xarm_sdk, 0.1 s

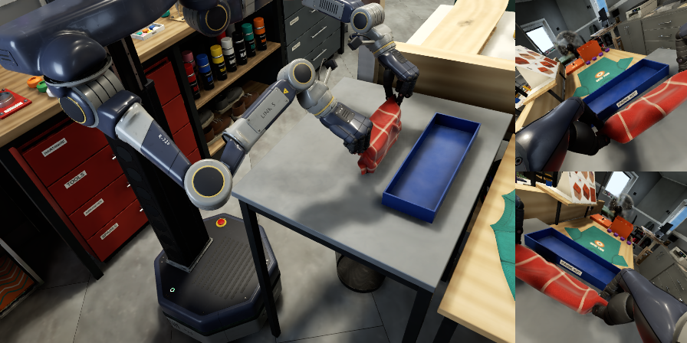R 550 85 86, 11 16 -98, 99 -12 9, 0, tips 15 36 126, 16 52 126, 7 45 63, -10 43 56, -22 42 51. L 587 293 87, 5 -19 -98, -96 25 -10, 0, tips 15 -35 125, 18 -51 126, 6 -45 63, -10 -43 56, -22 -41 51. Base. Camera 735 -605 691, -43 60 -68, 87 47 -13
right.set_servo_cartesian([549.6, 85.5, 85.5, 174.6, -9.9, 84.0])
right.set_gripper_position(0)
right.move_thumb(14.6, 36.2, 125.5)
right.move_index(16.4, 52.1, 125.8)
right.move_middle(6.5, 45.0, 62.7)
right.move_ring(-10.4, 43.1, 55.8)
right.move_little(-22.0, 42.0, 51.0)
left.set_servo_cartesian([587.2, 292.7, 86.7, -174.4, -9.9, -105.7])
left.set_gripper_position(0)
left.move_thumb(14.9, -35.0, 125.3)
left.move_index(17.9, -51.1, 125.6)
left.move_middle(6.2, -44.8, 63.1)
left.move_ring(-10.0, -42.8, 56.1)
left.move_little(-21.7, -41.3, 51.1)
base.move(0.0, 0.0, 0.0)

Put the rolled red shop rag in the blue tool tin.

right.set_servo_cartesian([571.6, 83.5, 85.8, 174.0, -10.0, 85.1])
right.move_thumb(16.9, 58.7, 117.5)
right.move_index(20.8, 31.1, 116.9)
right.move_middle(6.5, 44.8, 62.4)
right.move_ring(-10.7, 42.7, 56.2)
right.move_little(-21.3, 41.2, 51.4)
left.set_servo_cartesian([606.6, 291.8, 86.8, -173.3, -10.0, -104.9])
left.move_thumb(17.0, -57.5, 117.3)
left.move_index(20.0, -30.8, 117.0)
left.move_middle(6.2, -44.9, 63.1)
left.move_ring(-9.8, -43.2, 56.0)
left.move_little(-21.0, -40.5, 51.8)
base.move(-0.1, 0.2, 0.0)
